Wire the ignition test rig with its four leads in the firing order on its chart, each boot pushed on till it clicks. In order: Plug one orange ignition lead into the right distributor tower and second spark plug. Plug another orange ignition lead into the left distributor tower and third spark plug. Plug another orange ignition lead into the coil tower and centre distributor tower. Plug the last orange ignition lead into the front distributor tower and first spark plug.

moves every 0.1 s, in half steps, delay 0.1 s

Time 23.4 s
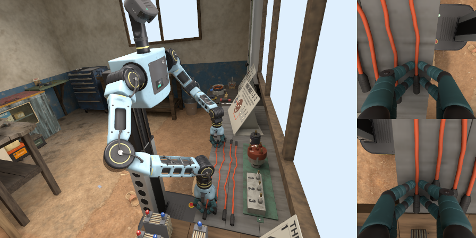C526 R511676384500600500596500472004t519491632i519511632m481513631r481487631e446588372 L545676496500600499404500529004t518510632i519490632m481487632r481513631e515599563

hold
hold
hold
hold
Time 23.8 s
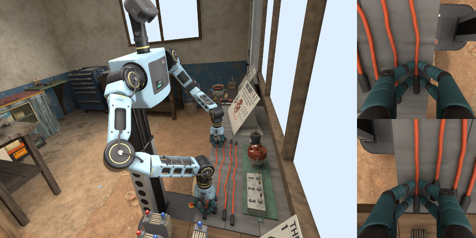C526 R511676384500600500596500472004t519491632i519511632m481513631r481487631e446588372 L545676496500600499404500529004t518510632i519490632m481487632r481513631e515599563

hold
hold
hold
hold
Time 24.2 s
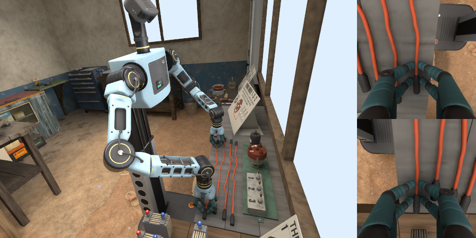C526 R511676384500600500596500472004t519491632i519511632m481513631r481487631e446588372 L545676496500600499404500529004t518509632i519490632m481487632r481513631e515599563

R503500501500500500500 L504502501499498498500
R503494501501504497500 L504492501495498497500
R506480500504508488500 L506472500488494496500
R508464499510516480500 L508452499479490494500
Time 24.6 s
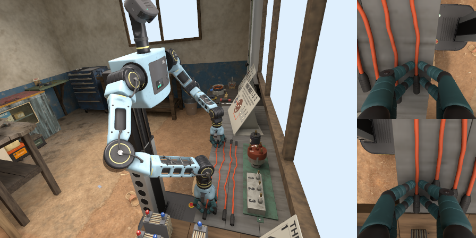C526 R511676384501600501596499471004t519491632i519511632m481513631r481487631e445587371 L546675495501600498404501529004t518509632i519490632m481487632r481513631e515598565

R511450501517524467500 L512434498467484490500
R515442499522530457500 L515424495456478487500
R523440499526534450500 L522422489447474486500
R529442499529536446500 L527422485443472485500
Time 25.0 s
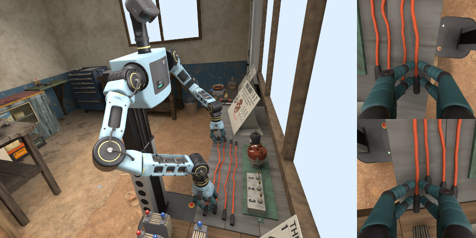C526 R513668384519598508590486459004t519491632i519511632m481513631r481487631e436579366 L547665494507598481402511519004t518509632i519490632m481487632r481513631e512593575

R539446502533538445500 L531428479440472484500e470464556
R542450505534538445500 L532434477438472485500
R545456508536538442500 L532442470436474485500
R545458510536536442500 L531446467436474485500
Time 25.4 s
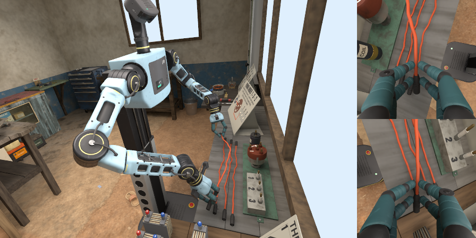C526 R519659384549586516572470438004t519491632i519511632m481513631r481487631e430571364 L552653490520586453402522498004t518509632i519490632m481487632r481513631e507587584

R545462510538536441500 L529448461434474486500
R548464512538536443500 L528452457434474486500
R551466513540534443500 L526454451434474486500
R553468514541534445500 L526456445435474488500
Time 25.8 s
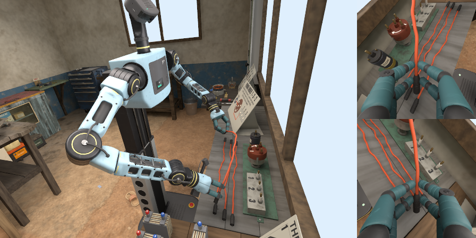C526 R526652385576563519548466419004t519491632i519511632m481513631r481487631e424575368 L556643483534564431406525477003t519509632i519490632m481487632r481513631e502587586

R559470519543534444500 L525458435434476490500
R564472523543534446500 L525460422432476491500
R573474529546532447500 L527462409432478491500
R581474535546528449500 L533462395434478492500
